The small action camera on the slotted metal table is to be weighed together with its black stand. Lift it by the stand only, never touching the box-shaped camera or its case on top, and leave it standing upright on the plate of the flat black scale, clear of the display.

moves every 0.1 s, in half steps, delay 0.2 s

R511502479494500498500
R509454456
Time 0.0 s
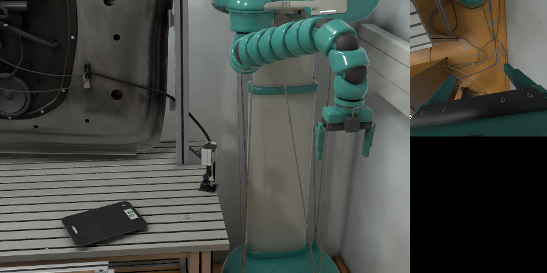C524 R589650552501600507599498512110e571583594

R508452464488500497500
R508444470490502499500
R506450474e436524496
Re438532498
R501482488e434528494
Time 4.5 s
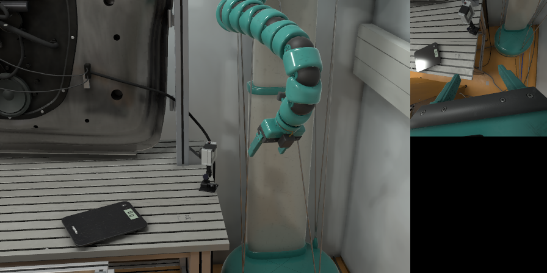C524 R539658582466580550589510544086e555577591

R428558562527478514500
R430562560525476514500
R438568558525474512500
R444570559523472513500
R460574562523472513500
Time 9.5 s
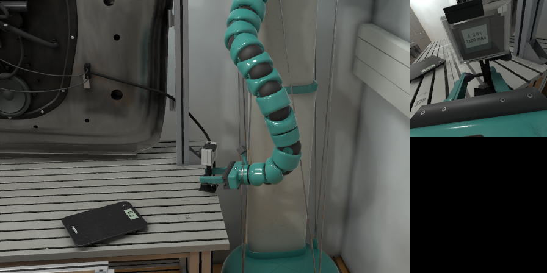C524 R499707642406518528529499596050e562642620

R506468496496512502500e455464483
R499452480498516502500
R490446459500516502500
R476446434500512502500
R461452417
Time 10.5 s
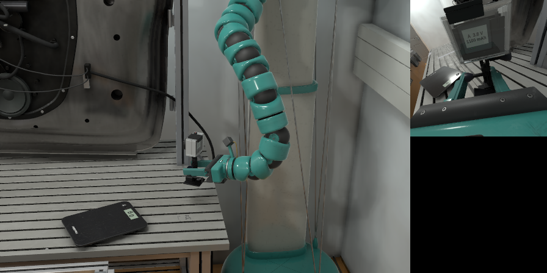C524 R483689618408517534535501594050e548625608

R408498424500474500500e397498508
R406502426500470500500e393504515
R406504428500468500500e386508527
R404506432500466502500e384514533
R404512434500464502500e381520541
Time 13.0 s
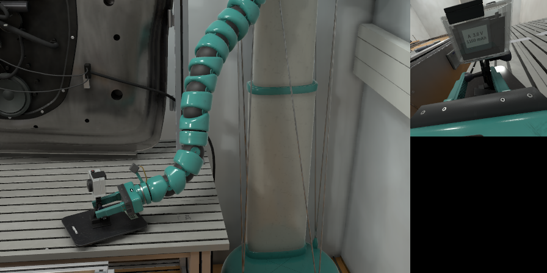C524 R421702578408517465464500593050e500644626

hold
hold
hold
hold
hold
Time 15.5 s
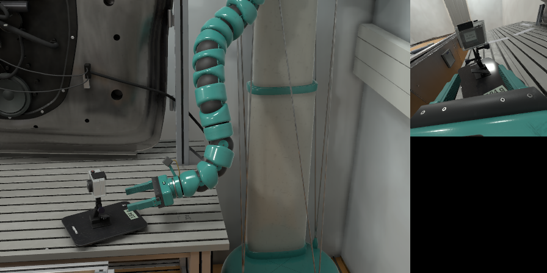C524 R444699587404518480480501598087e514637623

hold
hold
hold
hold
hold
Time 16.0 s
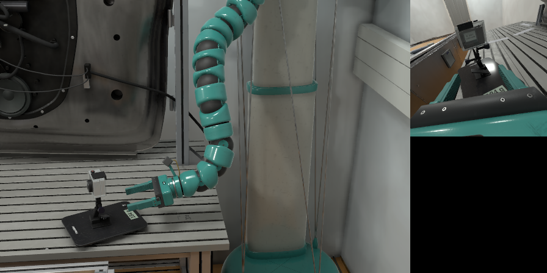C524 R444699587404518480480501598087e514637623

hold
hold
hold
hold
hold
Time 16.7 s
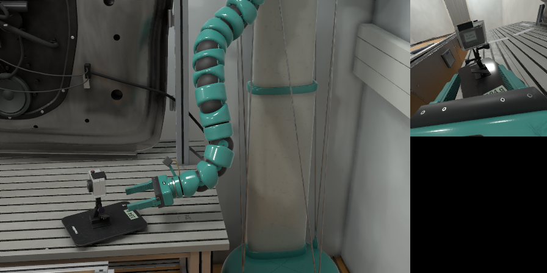C524 R444699587404518480480501598087e514637623

done
